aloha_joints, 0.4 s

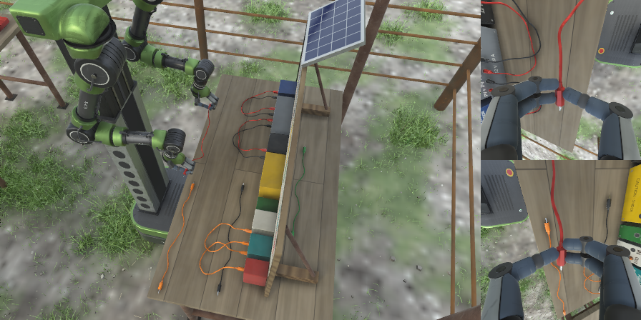R joints -6 -35 125 5 -109 7, 253 -189 982, 35 5 -93, 94 -1 35, 5, tips 0 -11 127, 12 11 130, -12 12 131. L joints -6 -35 125 5 -109 6, 253 191 981, 36 -6 -93, -93 -1 -36, 5, tips 0 11 127, 12 -11 130, -12 -12 130. Torso joints 838. Base. Camera 648 -911 2248, -12 55 -83, 98 22 0
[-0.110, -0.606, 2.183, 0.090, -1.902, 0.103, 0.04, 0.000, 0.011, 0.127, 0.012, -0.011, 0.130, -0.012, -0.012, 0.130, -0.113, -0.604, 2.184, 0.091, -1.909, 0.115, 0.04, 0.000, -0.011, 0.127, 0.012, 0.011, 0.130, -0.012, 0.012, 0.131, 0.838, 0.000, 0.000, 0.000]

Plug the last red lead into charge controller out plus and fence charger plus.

[-0.176, -0.502, 2.113, -0.021, -1.955, -0.031, 0.00, 0.000, 0.003, 0.123, 0.012, -0.003, 0.126, -0.012, -0.004, 0.126, -0.131, -0.522, 2.119, 0.008, -1.920, -0.060, 0.00, 0.000, -0.003, 0.122, 0.012, 0.003, 0.126, -0.012, 0.002, 0.126, 0.838, 0.000, 0.000, 0.000]
